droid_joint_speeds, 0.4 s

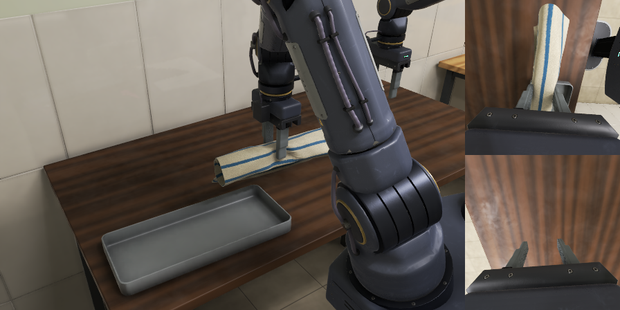R joints -13 35 -22 83 -9 63 -94, 526 -262 140, 0 0 -100, 100 6 0, 60. L joints -9 20 5 112 -25 56 -59, 402 165 140, 0 -1 -100, -100 -4 0, 37. Torso joints 502. Base. Camera -273 611 603, 77 -39 -51, -47 -88 -3

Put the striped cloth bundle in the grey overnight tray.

[0.00, 0.00, 0.00, 0.00, 0.00, 0.00, 0.00, 0.45, 0.41, -0.46, -0.17, 0.35, 0.01, -0.09, -0.60, 0.75, 0.000, 0.000, 0.000, 0.000]
